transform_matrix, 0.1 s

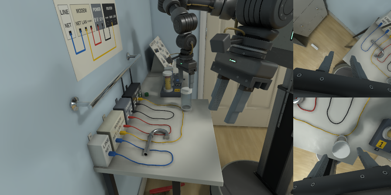R 392 -206 159, 0 -1 -100, 20 -98 1, 79. L 516 302 312, 32 3 -95, 9 -100 0, 46. Camera 718 599 528, -13 -88 -45, -98 19 -10
right matrix: 0.979 0.203 0.003 0.392 0.203 -0.979 -0.008 -0.206 0.001 0.008 -1.000 0.159; gripper: 0.079
left matrix: 0.942 0.093 0.323 0.516 0.089 -0.996 0.027 0.302 0.324 0.003 -0.946 0.312; gripper: 0.046

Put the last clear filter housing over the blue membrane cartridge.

right matrix: 0.971 0.238 0.003 0.393 0.238 -0.971 0.003 -0.204 0.004 -0.002 -1.000 0.153
left matrix: 0.942 0.093 0.324 0.516 0.089 -0.996 0.028 0.301 0.325 0.003 -0.946 0.312
